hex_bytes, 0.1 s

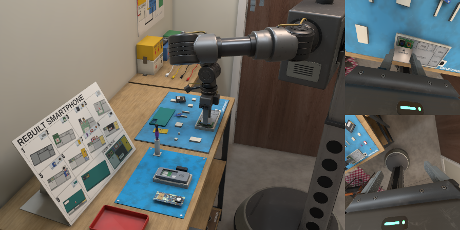R 398 409 1735, 0 100 0, 53 0 85, 110. L 145 774 1317, -1 100 0, 30 0 95, 44. Camera 1644, 0 50 87, 100 0 0

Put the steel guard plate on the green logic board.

8008008008008008000007EC808807800800800A39
